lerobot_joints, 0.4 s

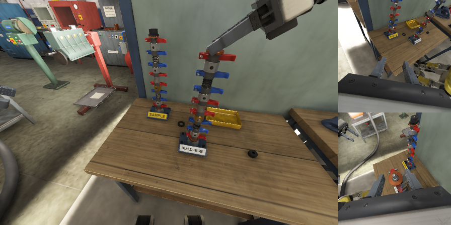R joints 146 57 -116 112 -42 52 -17, 411 -106 393, 33 70 -64, 91 -42 1, 56. L joints 90 107 -66 111 136 -77 134, 337 373 304, 44 -63 -65, -82 -57 0, 46. Torso joints 305. Base. Head 0 42. Camera 124 0 446, 75 0 -66, 0 -100 0
{"right_j1.pos": 146.1, "right_j2.pos": 56.9, "right_j3.pos": -115.6, "right_j4.pos": 112.2, "right_j5.pos": -42.3, "right_j6.pos": 51.8, "right_j7.pos": -16.7, "right_grip.pos": 51, "left_j1.pos": 89.7, "left_j2.pos": 107.1, "left_j3.pos": -65.9, "left_j4.pos": 111.4, "left_j5.pos": 135.5, "left_j6.pos": -77.2, "left_j7.pos": 134.1, "left_grip.pos": 42, "t1.pos": 305.3, "forward.pos": 0.0, "left.pos": 0.0, "turn_left.pos": 0.0, "pan.pos": 0.0, "tilt.pos": 41.7}

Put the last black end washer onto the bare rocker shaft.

{"right_j1.pos": 144.7, "right_j2.pos": 63.1, "right_j3.pos": -112.5, "right_j4.pos": 108.1, "right_j5.pos": -38.1, "right_j6.pos": 61.5, "right_j7.pos": -25.8, "right_grip.pos": 54, "left_j1.pos": 89.7, "left_j2.pos": 107.0, "left_j3.pos": -65.8, "left_j4.pos": 111.4, "left_j5.pos": 135.5, "left_j6.pos": -77.2, "left_j7.pos": 134.2, "left_grip.pos": 42, "t1.pos": 305.2, "forward.pos": 0.0, "left.pos": 0.0, "turn_left.pos": 0.0, "pan.pos": 0.0, "tilt.pos": 41.5}
